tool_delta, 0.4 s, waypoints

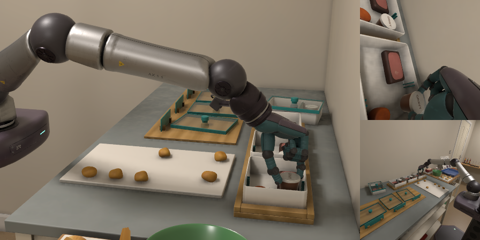R 220 393 899, 18 94 -29, 90 -3 44, 23, tips 15 20 124, 15 72 125, 7 44 65, -10 41 58, -22 40 53. Base. Camera 1322, 0 30 96, 100 0 0

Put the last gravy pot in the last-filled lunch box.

R502501499500500500485t500507499i501493498m500500500r500500500l500500500 B500501500
